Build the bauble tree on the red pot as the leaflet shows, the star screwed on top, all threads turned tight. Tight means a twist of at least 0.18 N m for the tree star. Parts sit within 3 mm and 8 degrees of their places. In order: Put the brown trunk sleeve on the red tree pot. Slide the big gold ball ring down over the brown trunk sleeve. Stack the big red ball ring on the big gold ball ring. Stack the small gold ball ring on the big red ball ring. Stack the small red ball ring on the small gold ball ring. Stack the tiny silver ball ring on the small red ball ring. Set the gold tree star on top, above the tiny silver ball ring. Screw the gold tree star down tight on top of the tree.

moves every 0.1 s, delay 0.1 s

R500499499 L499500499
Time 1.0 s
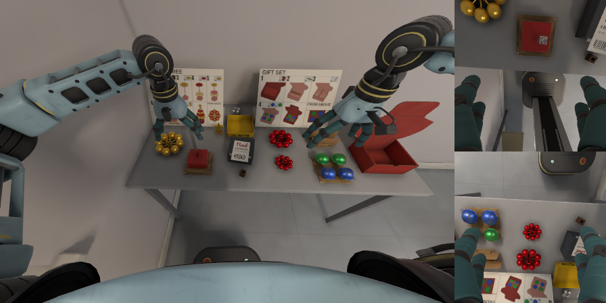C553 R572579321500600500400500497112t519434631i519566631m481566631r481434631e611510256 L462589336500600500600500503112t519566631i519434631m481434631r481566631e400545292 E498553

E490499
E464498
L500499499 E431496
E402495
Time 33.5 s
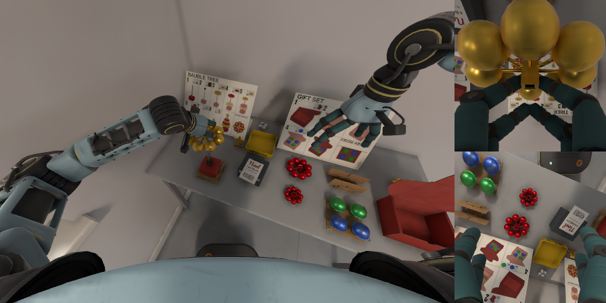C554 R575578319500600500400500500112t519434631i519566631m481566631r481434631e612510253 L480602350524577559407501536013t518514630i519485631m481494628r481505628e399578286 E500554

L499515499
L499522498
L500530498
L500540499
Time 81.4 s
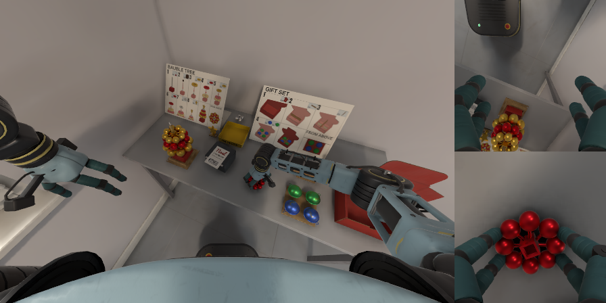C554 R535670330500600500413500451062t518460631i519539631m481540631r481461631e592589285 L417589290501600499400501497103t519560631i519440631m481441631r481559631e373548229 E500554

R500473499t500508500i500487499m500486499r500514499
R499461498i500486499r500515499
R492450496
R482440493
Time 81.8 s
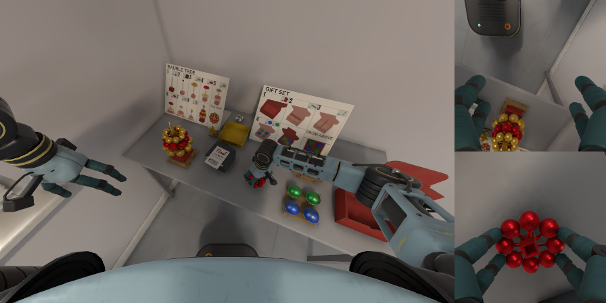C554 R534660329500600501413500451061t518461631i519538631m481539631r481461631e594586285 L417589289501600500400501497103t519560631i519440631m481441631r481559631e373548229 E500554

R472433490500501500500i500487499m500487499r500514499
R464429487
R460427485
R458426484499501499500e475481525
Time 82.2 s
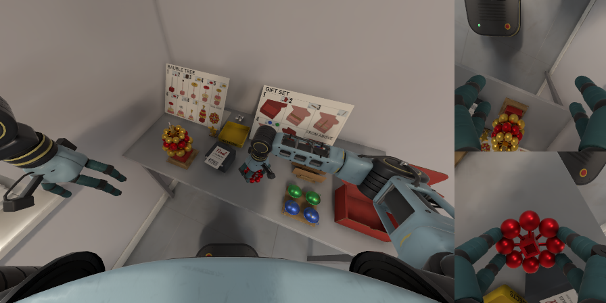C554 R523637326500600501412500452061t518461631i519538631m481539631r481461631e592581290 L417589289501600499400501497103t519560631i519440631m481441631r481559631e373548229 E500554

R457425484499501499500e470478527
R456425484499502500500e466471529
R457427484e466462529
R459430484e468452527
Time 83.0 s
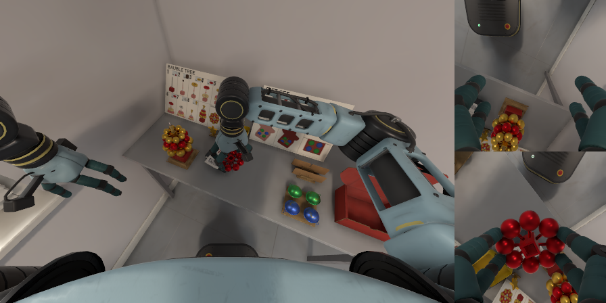C554 R500600318500600500411500454061t518461631i519538631m481539631r481461631e575559304 L417589289501600499400501497103t519560631i519440631m481441631r481559631e373548229 E500554

R488494494
hold
Rt500507500i499488499m499488499r499513499
hold
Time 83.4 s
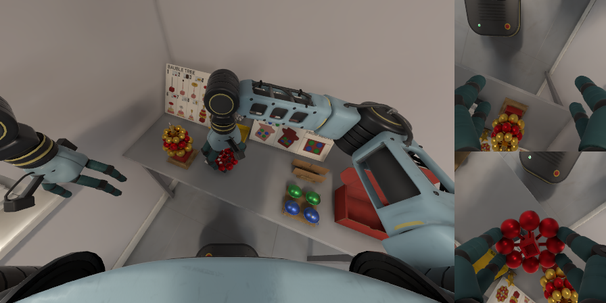C554 R497599317500600500411500454061t518461631i519538631m481539631r481461631e572558305 L417589289501600499400501497103t519560631i519440631m481441631r481559631e373548229 E500554

hold
Ri499487498m499486498r499514498 B502501502
B509503506
Rt501508499i499486498r499515498 B519507513
B530511521
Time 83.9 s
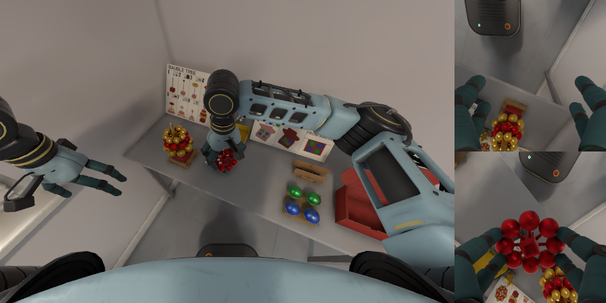C554 R497599317500600500411500454061t518460631i519538631m481539631r481461631e570558308 L417589290501600500400501497103t519560631i519440631m481441631r481559631e372548231 E500554

B539515527
Ri499487498m499487499r499514498 B547518532
Rt500507500i499488499r499513499 B552521536
Ri499489499m499488499r499512499 B556522539
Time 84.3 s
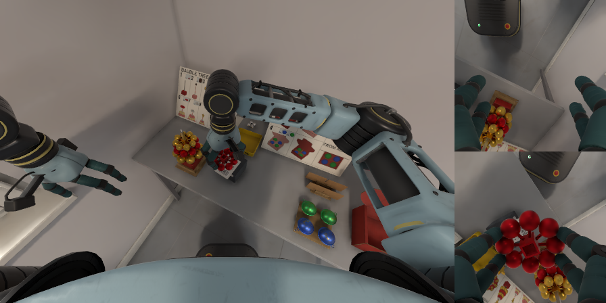C554 R497599317500600500411500454061t519461631i519538631m481539631r481461631e571558305 L417589290501600500400501497103t519560631i519440631m481441631r481559631e372548229 E500554

Rt500506500i499489499m499489499r499512499 B557523540
Ri499489499m499489499r499513499 B557523540
Rt500507500i499488499m499487500r499514499 B554522538
Rt500508499i499487498m499487499r499515498 B549519535
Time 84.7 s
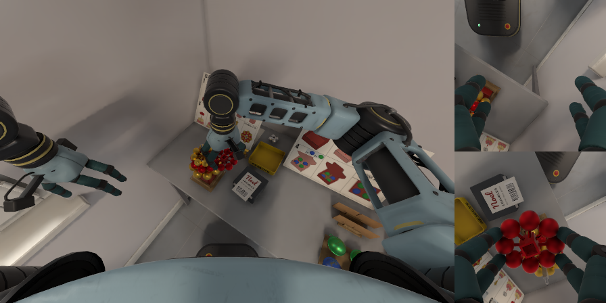C554 R497599317500600500411500454062t519460631i519538631m481539631r481461631e572558305 L417589289501600499400501497103t519560631i519440631m481441631r481559631e373548228 E500554

Ri499487498m499486499r499515498 B543516530
Ri499486498m499486498r499515498 B535513524
Ri499487499m499486499 B526510518
Rt500507500i499488499m499488499r499513499 B515506511
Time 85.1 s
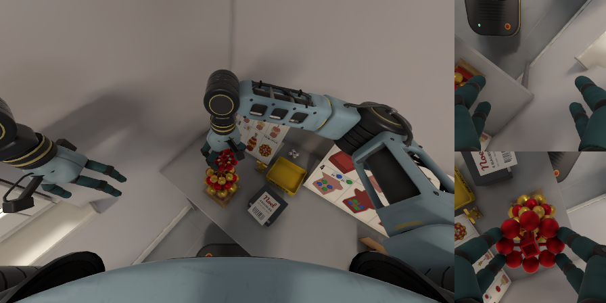C554 R498599316500600500411500454061t519461631i519538631m481539631r481461631e572558305 L418589289501600499400501497103t519560631i519440631m481441631r481559631e373548228 E500554

Rt500506500i499489499m499489499r499512499
Ri499490499m499489499r499511499
Ri499489499m499489499r499512499
Ri499488499m499488499r499513499
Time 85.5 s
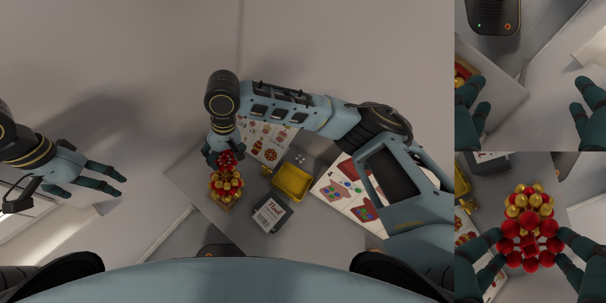C554 R498599316500600500411500454062t518461631i519538631m481539631r481461631e572558305 L418589289501600500400501497103t519560631i519440631m481441631r481559631e373548229 E500554

Rt500507500i499488499m499487499r499513499
Ri499488499m499487499r499513499
Ri499488499m499487499r499514499
Ri499487499m499487499r499514499
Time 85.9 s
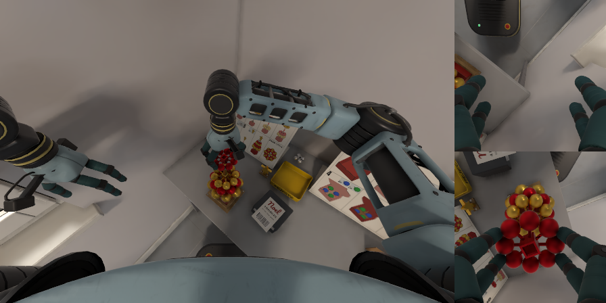C554 R497599317500600500411500454062t518461631i519538631m481539631r481461631e572558305 L417589289501600499400501497103t519560631i519440631m481441631r481559631e373548228 E500554

hold
hold
Rt501508499i499487498m499486498r499515498
Ri499486498m499486498r499515498
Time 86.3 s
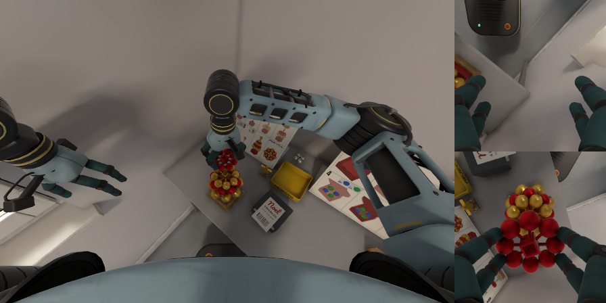C554 R497599317500600500411500454061t518461631i519538631m481539631r481461631e572558305 L417589289501600500400501497103t519560631i519440631m481441631r481559631e373548229 E500554

Ri499486498m499486498r499515498
Rt500507500i499487499m499487499r499514499
R502503498i499488499m499488499r499513499
R502511498501501501500t500506500i499489499m499489499r499512499
R503519498501502501500t500507500i499488499m499488499r499513498
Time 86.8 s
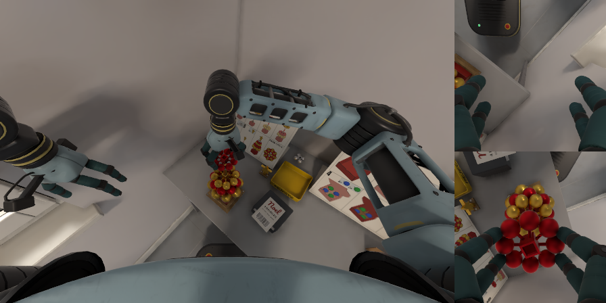C554 R497599317500600500411500454061t519460631i519538631m481539631r481461631e572558305 L417589289501600500400501497103t519560631i519440631m481441631r481559631e373548229 E500554

R503520499t500508500i499487499m499487499r499515498
R503519499i499487499m499486499r499515498
R502517499i499486498m499486498r499515498
R501516498i499486498m499486498r499515498
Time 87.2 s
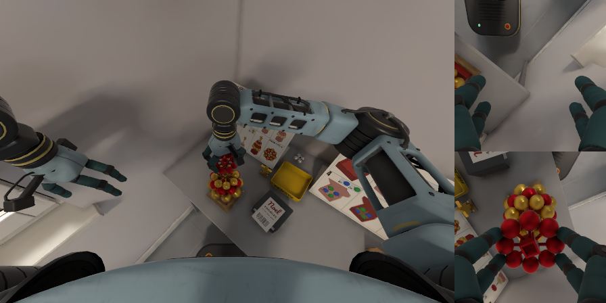C554 R498605317499600501410500455061t519461631i519538631m481539631r481461631e573561304 L417589289501600500400501497103t519560631i519440631m481441631r481559631e373548229 E500554

R501515498
R501514499i499487499m499487499r499514499
R501515499i499487499m499487499r499514498
R501517499
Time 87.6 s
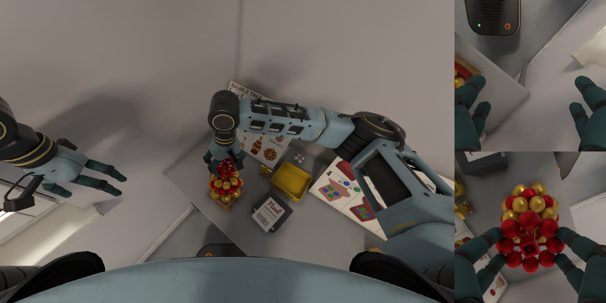C554 R498610317499600501410500456061t519461631i519538631m481539631r481461631e574564304 L417589289501600500400501497103t519560631i519440631m481441631r481559631e373548229 E500554

R501524499
R501528499
R501526499
R501518499
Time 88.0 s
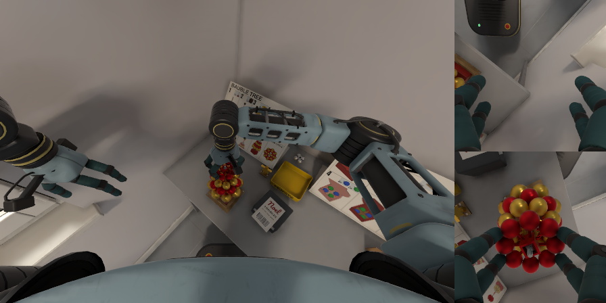C554 R498617317499600501410500456061t519461631i519538631m481539631r481461631e574567303 L417589289501600500400501497103t519560631i519440631m481441631r481559631e373548229 E500554

R501510499
hold
hold
Rt500506499i499489499m499489499r499512499
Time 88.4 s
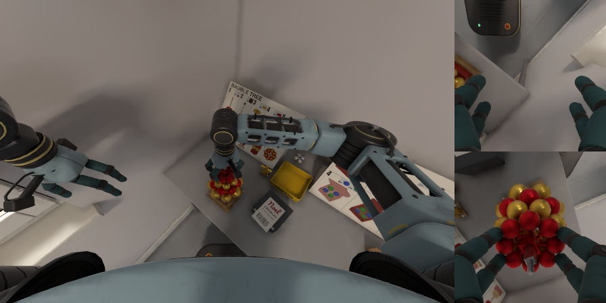C554 R498621317499600501410500455062t519461631i519538631m481539631r481461631e574568303 L417589290501600500400501497103t519560631i519440631m481441631r481559631e373548229 E500554

Rt500503500i500495500m500495500r500505500
Rt500499500i500501500m500501500r500499500
Rt500497500i500503500m500503500r500497500
Rt500495500i500505500m500505500r500495500
Rt500490500i500510500m500509500r500490500
Rt500493500i500510500r500492500
Ri500506500m500505500
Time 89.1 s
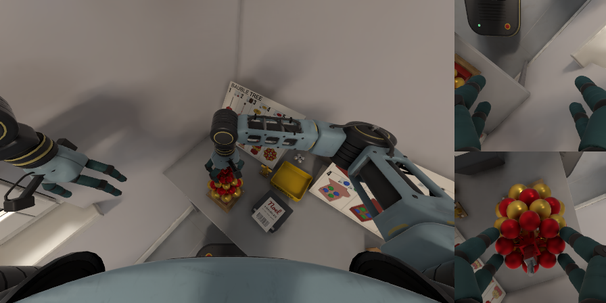C554 R498621317499600501410500456076t519453631i519545631m481546631r481454631e574568303 L417589289501600499400501497103t519560631i519440631m481441631r481559631e373548229 E500554

Rr500498500
hold
R501498499
R501496499
R501492499
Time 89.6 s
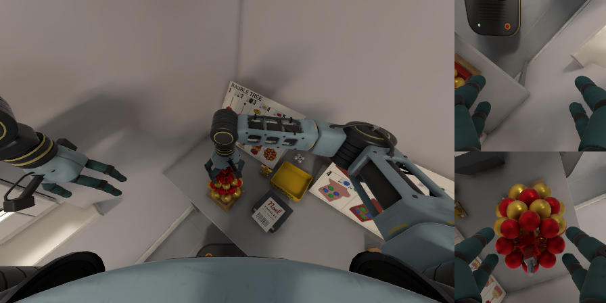C554 R498621317499600501410500456082t519451631i519549631m481549631r481451631e574568303 L417589289501600500400501497103t519560631i519440631m481441631r481559631e373548229 E500554

R501485499
R502478499
R508469499
R518464499501502500500
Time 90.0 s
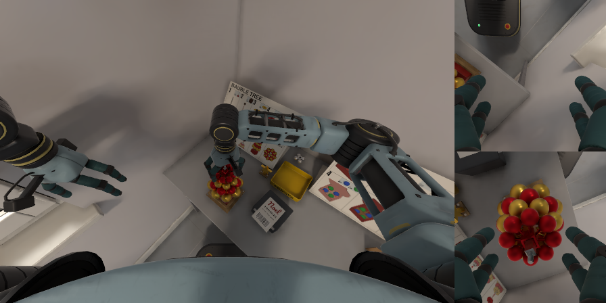C554 R499614317499600501410499456082t519451631i519549631m481549631r481451631e574566303 L417589289501600499400501497103t519560631i519440631m481441631r481559631e373548229 E500554

R537464500502506501500
R556468502504510502500e552485484
R574479505505514502500e566487473
R584490508506518502500
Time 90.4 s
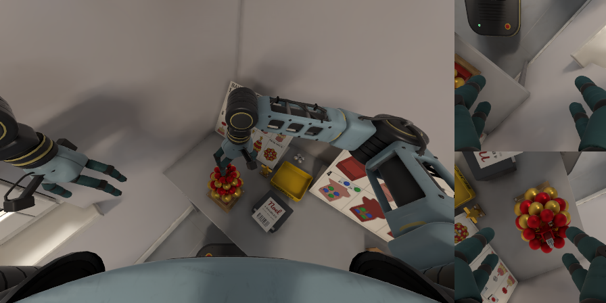C554 R515605318497600506406499465082t519451631i519549631m481549631r481451631e588561299 L417589289501600500400501497103t519560631i519440631m481441631r481559631e373548229 E500554

R587503511507522502500
R587513513508524501500
R584523516509526500500
R581530519510527500500
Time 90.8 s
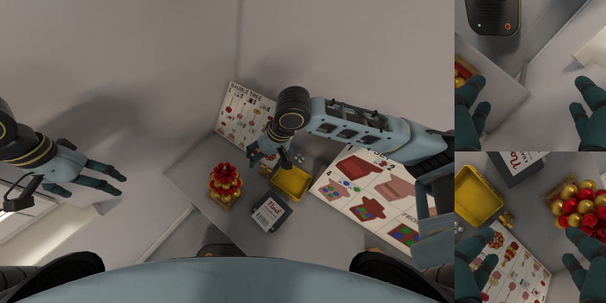C554 R537607322497599514401499486082t519451631i519549631m481549631r481451631e609561284 L417589289501600500400501497103t519560631i519440631m481441631r481559631e373548229 E500554

R578536522511529499500
R575540524511529498500
R572544526511530497500
R569547528511530497500
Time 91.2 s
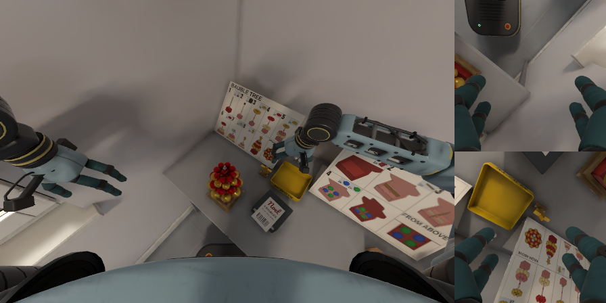C554 R560619330503597524401499516082t519451631i519549631m481549631r481451631e619562270 L417589290501600500400501497103t519560631i519440631m481441631r481559631e372548229 E500554

R567550530511529496500
R565551532511528496500
R562553535510527495500e496512503
R560554539510526494500
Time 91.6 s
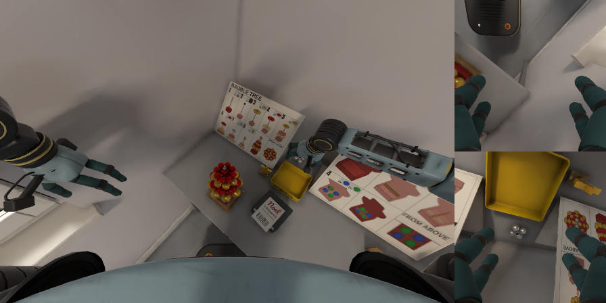C554 R583636342517593532412500548082t519451631i519549631m481549631r481451631e620565266 L417589290501600500400501497103t519560631i519440631m481441631r481559631e372548229 E500554

R555553545509524494500
R549552550508521494500
R538547552507518495500
R527542551505514496500
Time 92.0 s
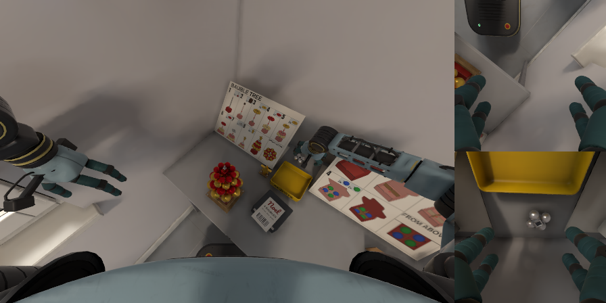C554 R596650355528590533424500565082t519451631i519549631m481549631r481451631e613572274 L417589290501600500400501497103t519560631i519440631m481441631r481559631e372548229 E500554

R515535541504509497500
R507529529503505498500
R502520516
R500512507
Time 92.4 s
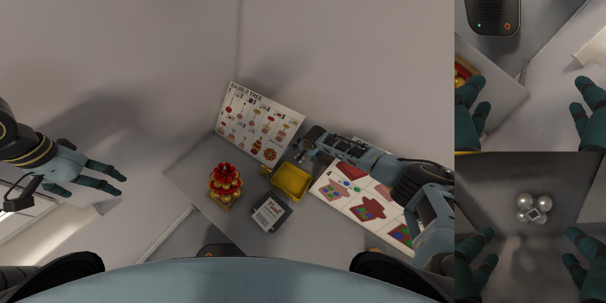C554 R601660366533589533429500571082t519451631i519549631m481549631r481451631e604578282 L417589289501600500400501497103t519560631i519440631m481441631r481559631e373548228 E500554

hold
hold
hold
hold
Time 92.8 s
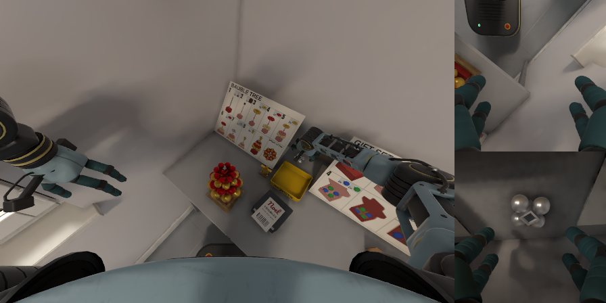C554 R600662367533588533429500571082t519451631i519549631m481549631r481451631e603579283 L417589289501600500400501497103t519560631i519440631m481441631r481559631e372548229 E500554

R499505498t500509500i500491500m500491500r500510500
R498512498t500512500i500488500m500488500r500512500
R498518497t500512500i500488500m500488500r500512500
R499520498t500512500i500488500m500488500r500512500
R499517498t500512500i500488500m500488500r500512500
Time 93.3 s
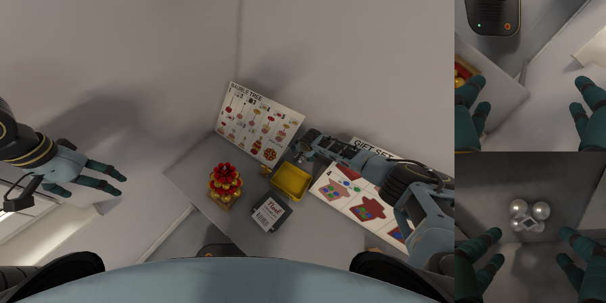C554 R600665366533588533429500571060t519462631i519539631m481538631r481462631e601581283 L417589289501600500400501497103t519560631i519440631m481441631r481559631e372548229 E500554

R500512498t500512500i500488500m500488500r500512500
R500507499t500503499i500496499m500496499r500504499
Rt500511497i500483496m500483496r500517496
Rt500503499i500495499m500495499r500505499
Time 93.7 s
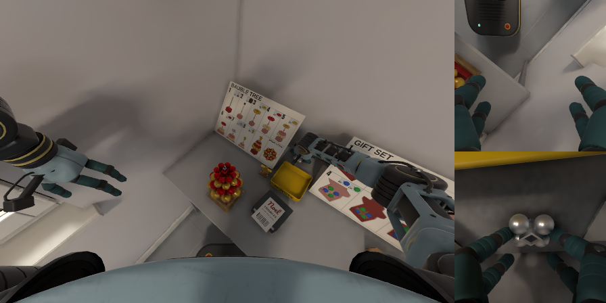C554 R600669366533588533429500571039t519473631i519528631m481528631r481472631e599583283 L417589289501600500400501497103t519560631i519440631m481441631r481559631e373548229 E500554

Rt500513497i500481495m500481495r500519495
Rt500521492i500469487m500474488r500526488
Rt500523491i500466484m500472486r500528486
Rt500518494i500472489m500487494r500513494
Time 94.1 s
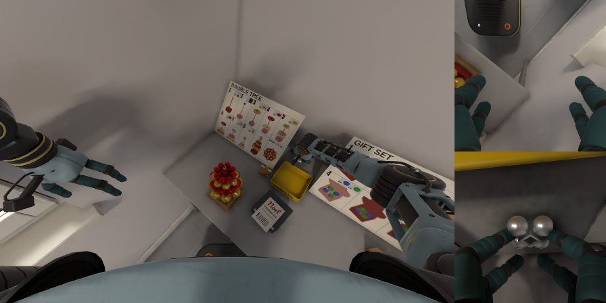C554 R600669366533588534429500571030t519478630i519524630m481506625r481494624e599583284 L417589289501600500400501497103t519560631i519440631m481441631r481559631e373548229 E500554

Rt500512497i500480493m500501501r500499501
Rt500507498i500486496m500506503r500494503
Rt500505499i500491497m500510504r500490504
Rt500503500i500494499m500511504r500489504
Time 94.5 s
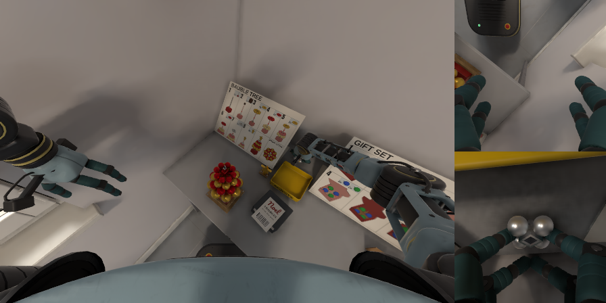C554 R600669366533588534429500571031t519477630i519524630m481510626r481490626e599583283 L417589289501600500400501497103t519560631i519440631m481441631r481559631e373548229 E500554

Rt500502500i500496499m500511503r500489503
hold
R500499499t500504499i500493498m500502500r500498500
R500497499t500507498i500489497m500495499r500505499
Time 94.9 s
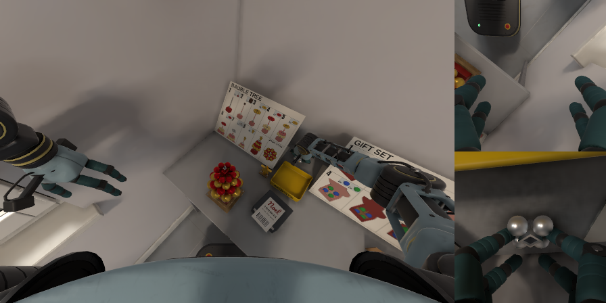C554 R600669366533588533429500571032t519476630i519525630m481520629r481480629e599583284 L417589289501600500400501497103t519560631i519440631m481441631r481559631e373548229 E500554

R500493499t500511497i500483495m500488497r500512497
R500485499t500512497i500481494m500488496r500512496
R500477498t500511497i500483494m500493497r500507497e511487499
R500468493500499500500t500507498i500488496m500501500r500498500
